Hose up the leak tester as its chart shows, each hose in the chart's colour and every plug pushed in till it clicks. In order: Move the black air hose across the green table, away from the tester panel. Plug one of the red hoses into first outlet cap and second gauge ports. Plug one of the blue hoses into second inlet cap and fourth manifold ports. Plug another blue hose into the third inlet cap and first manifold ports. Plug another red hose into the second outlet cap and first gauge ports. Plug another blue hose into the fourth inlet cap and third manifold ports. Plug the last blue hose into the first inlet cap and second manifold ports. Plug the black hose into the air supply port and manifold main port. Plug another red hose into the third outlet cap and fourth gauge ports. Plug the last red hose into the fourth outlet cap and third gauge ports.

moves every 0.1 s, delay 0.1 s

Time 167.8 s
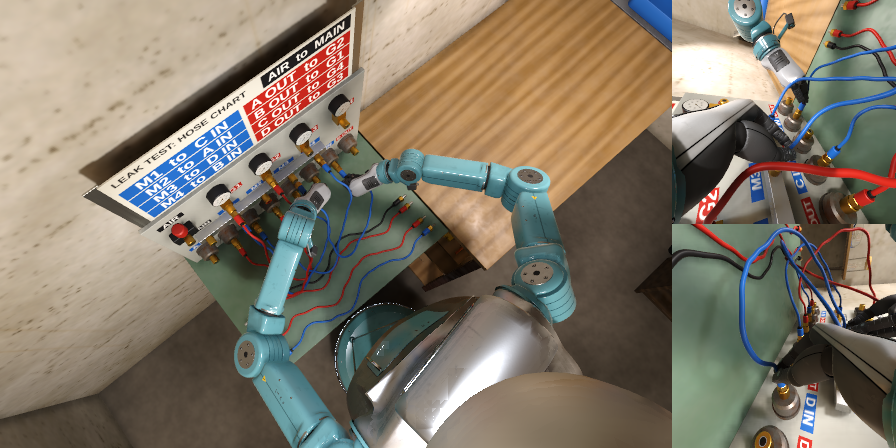C575 R508790364456575550425500434000t512540625i517551625m506545563e611735339 L480765343462586536431500428000t513462625i517448626m507455562e460735242

Rt506532486 Lt505474489
Lt504478492i503521491
Lt504484495i502514495
hold
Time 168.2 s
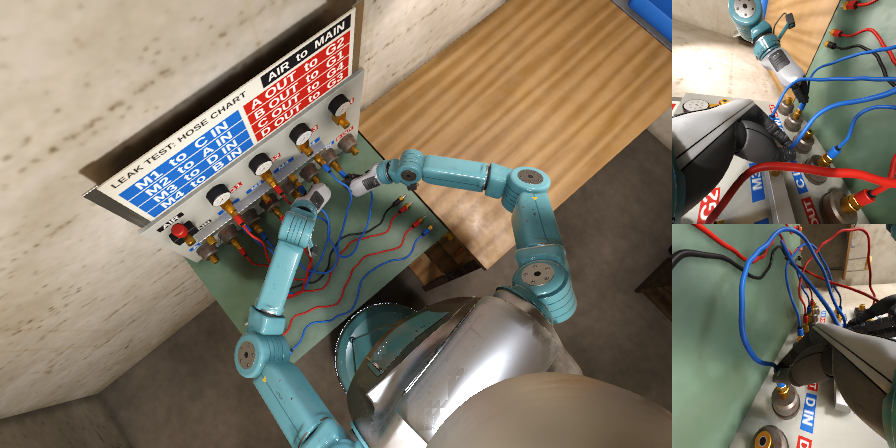C575 R508790364456575550425500434000t512540625i517551625m506545563e611736339 L480765343462585536431500428000t513462625i518448626m507455562e460735242

R497501502501501501500t507537482i507467481 L498501503t504481493i502518493
R499500499502501502500 L495500505t504479493
R500500497502501502500t507538481i507466480 L491499508t504477491i503520491
R501500496t507539480i507465479 L488498510t505473489i504524489
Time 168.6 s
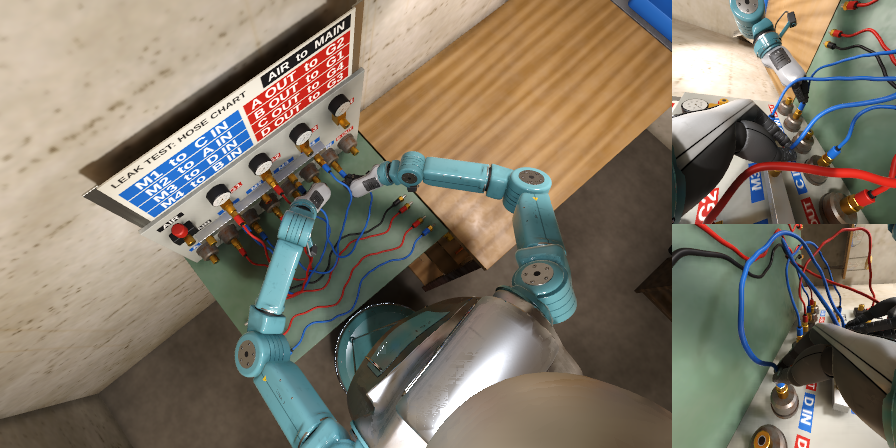C575 R508790364456573552424500435000t512541625i517551625m506545563e612736338 L479765343463586535431499428000t513463625i517448626m507455562e461735243

Rt506534484i506470483m500499501 L484498512t505470487i504527486
R499501498t504515493i502488494m500499505 L482498514t505467485i504530484
Rt503494498i499508499m500500506 L479498516t505464482i505533481
Rt503488499i499514500m500498508 L480497515t506461480i506536479
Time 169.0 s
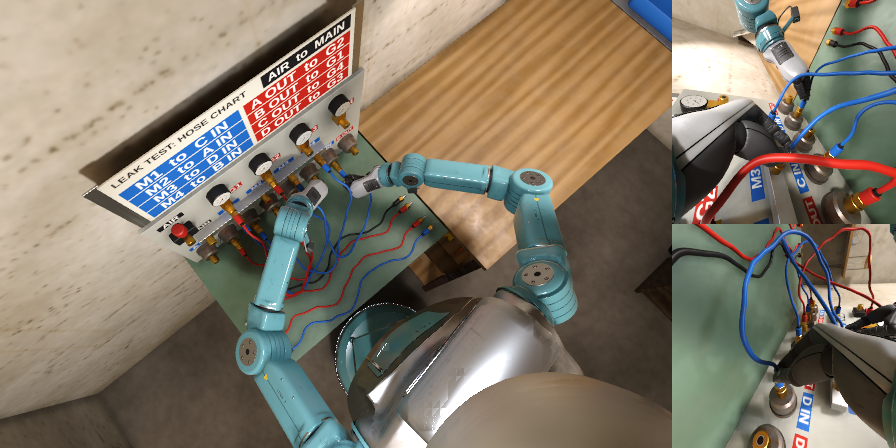C575 R508789364455572553423500436000t512540625i517551625m506544566e613736338 L478765345464587535430499429000t516463625i518449626m507455562e461733244

R500501498t504487499i499516500m500499507 L481496512
Rt503489500i499511500m500499504 Li506534479
Rt500496500i499503500m500500502 Lt502459479i506534479
Rt499500500m500501501
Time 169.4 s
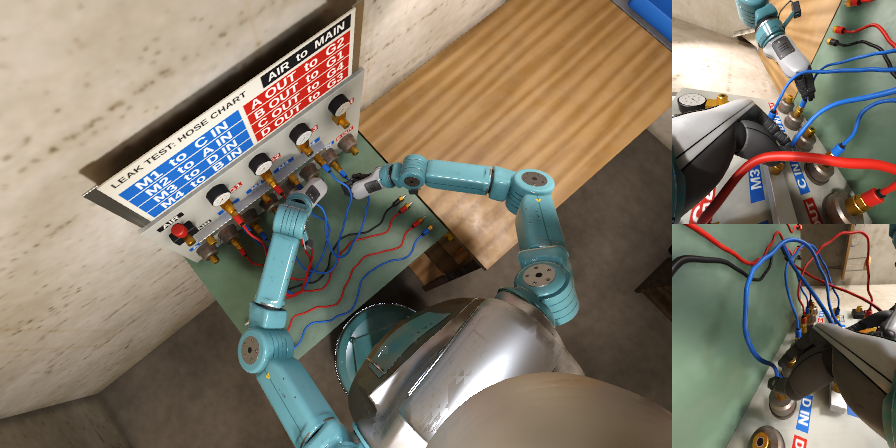C575 R508789363455572553424500435013t516527624i515567625m507543573e613736338 L478765346464587534430499429000t518463626i518451625m507455562e462732246

hold
Ri500498500
R497503503i500499500
R496504504
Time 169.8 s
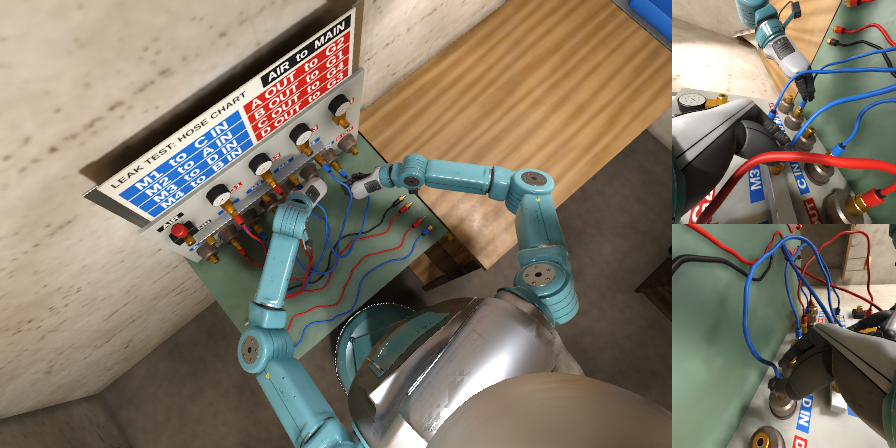C575 R508789363455572553424500435011t515528624i515565625m507544574e613736338 L478765346465587534430500429000t518463626i518451625m507455562e462732246

R495504504
hold
hold
hold
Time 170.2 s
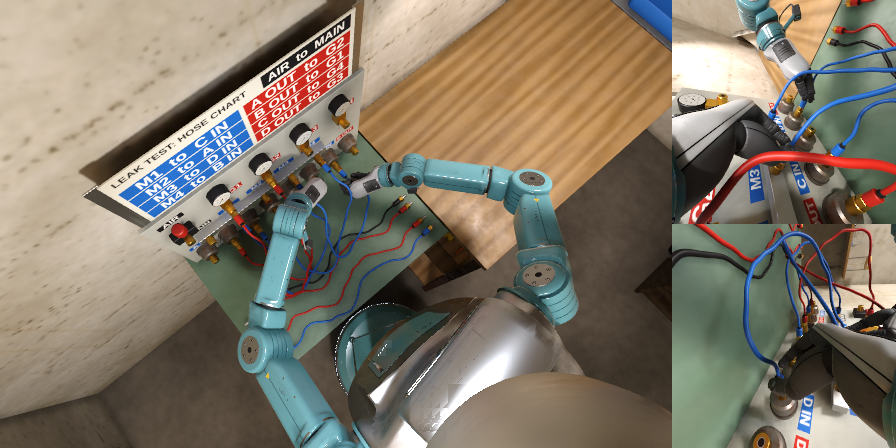C575 R508790363455572553424500435011t515528624i515565625m507544574e612736338 L478765346465587534430500429000t518463626i518451625m507455562e462732246

L487495506
L493495501
L496496499502499502500
L498496498t502460479
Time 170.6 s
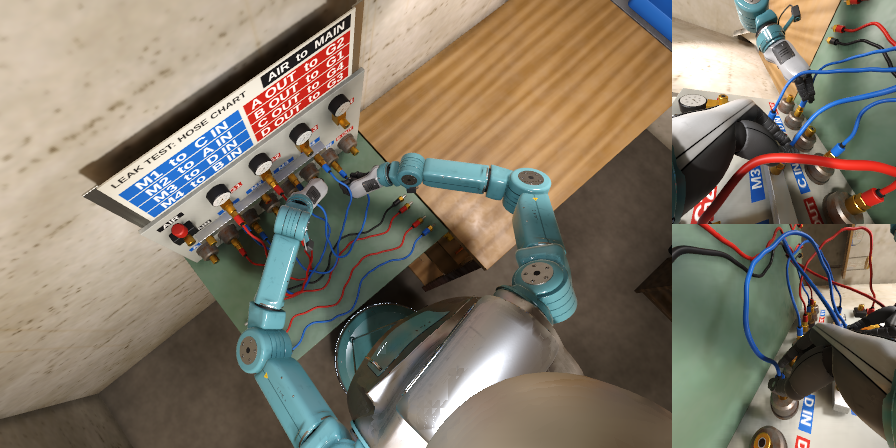C575 R507790364455572553424500435011t515528624i515565625m507544574e612736338 L478765346463586535430499428000t518463626i518451625m507455562e461733245

L497496500t501470486i504523487m500501503
Lt498492495i500502497m500502507
Lt497507499i498487500m500500508
Lt497511499i497485500m499499507
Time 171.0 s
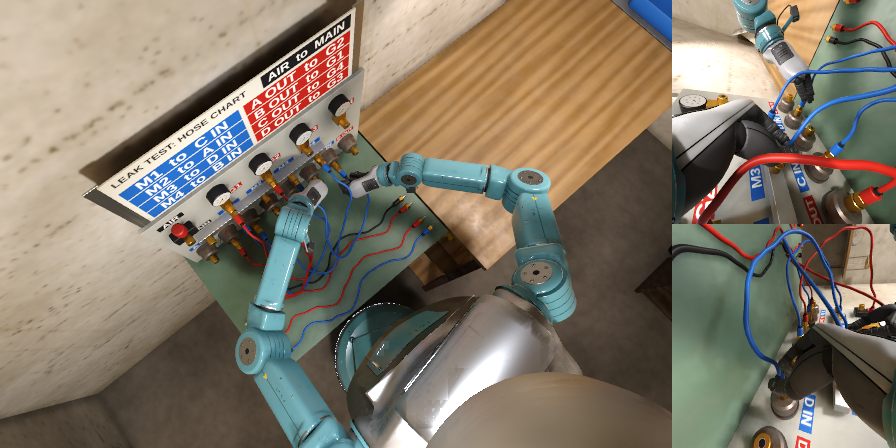C575 R507790364455573553424500435011t515528624i515565625m507544574e612736338 L477765345462586535431499428000t517461624i517449625m507457567e461734244

R502497498 L500492501t497512500i497484500m500500506
R504494496 L502490499t498509500i498488500m500501504
R509489495500501500500 L507486498t500503500i500497500
R514486496500503500500 L510481499t500499501i500502501
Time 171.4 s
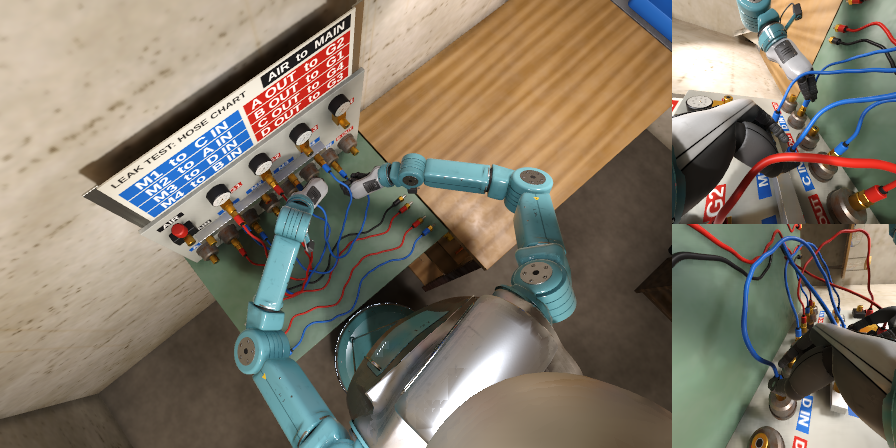C575 R508789363456573553424500436011t515528624i515565625m507544574e613736338 L478762345462585536431499428014t515473624i515432625m507457574e461733244

R521484501500507500500 L513474502
R527484505500511500500 L511469504500499500500t500497500i500501500
R530487508500515501500 L506466502i500502500
R531493507500517501500t500502500i500498500 L498463497500498501500t501492498i501507498m500500499
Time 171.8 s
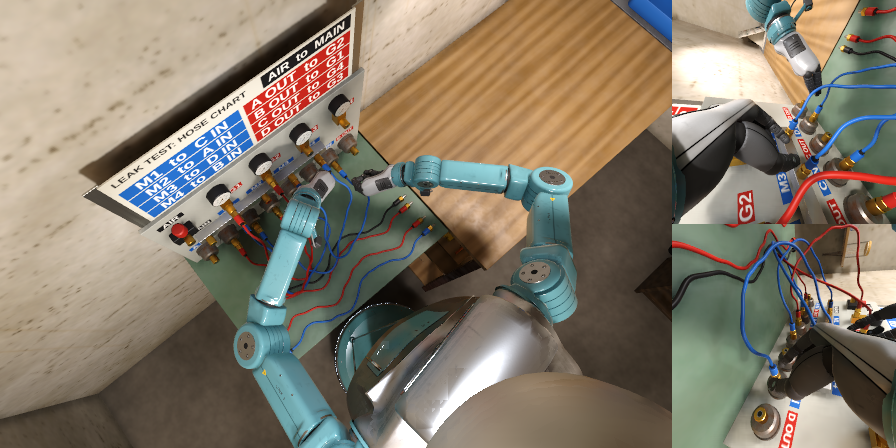C575 R518782364462572558416500445011t515528624i515565625m507544574e622732337 L483750346462585536431500427011t515471624i515434625m507457574e461729248

R531498500501518500500t501503499i501496499 L488459488500497501500t500499500i500502500m499500500
R529501494501519500500t501514496i502486496m500500498 L481458480500496501500t501491498i501509498m500500499
R527503491500520500500t500501500i500498500m499500500 L476463475501495501500t500503501i500498501m500500501
R526504489500520500500t501511497i502489497m500500498 L473470473501494501500
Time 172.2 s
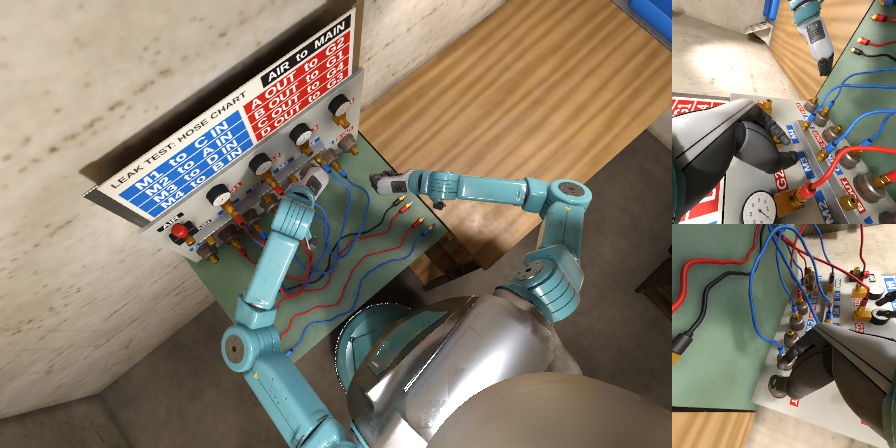C575 R533781364481572567404500473000t516537622i516556623m506544573e635735328 L476732338458584534435499424001t516465623i516441624m506457573e454720246

R527505488501520500500t500494502i499507502m500500501 L470481470500492501500
R526505488501520500500 L468491468500489502500
R524505488501520500500 L465501465501488502500
R522506488501520500500t499497501 L463507464501487502500
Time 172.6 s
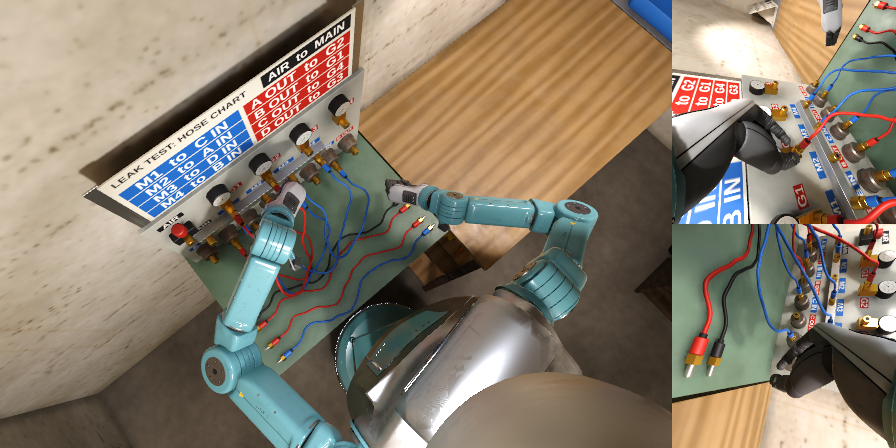C575 R544783359499572570400499499005t516533623i516561625m506544574e639740320 L464726326453583530445499416008t515470624i516437625m506457574e448720238

R518507487501520500500 L462510463501486503500
R515508487501519500500 L463510463501486503500
R512510486501519500500 L463510463501486503500
R510511485500519500500 L464512463501487503500
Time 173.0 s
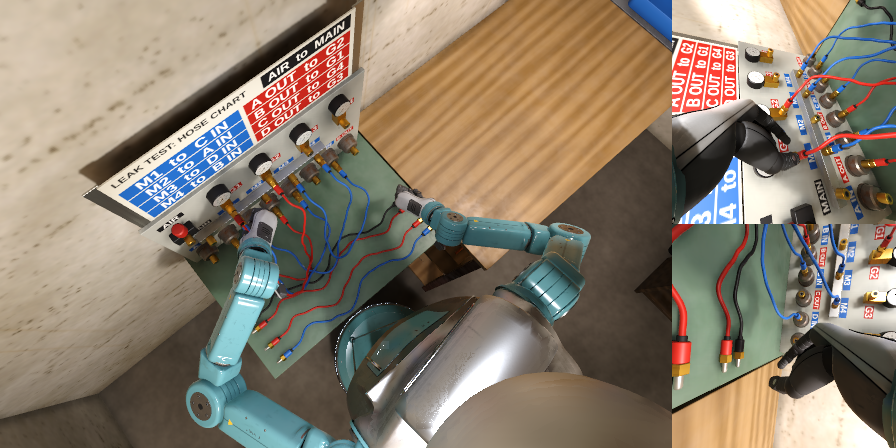C575 R553786354518571568404499527007t515531624i516562625m506544574e639750309 L448730310445581521463499407008t515470624i516437625m506457574e441724222

R510513480500520500500 L469515463501488503500
R510515475500520500500 L475519464501489502500
R510518467501519499500 L485526464501492501500
R510520463501518499500 L494532465500494501500
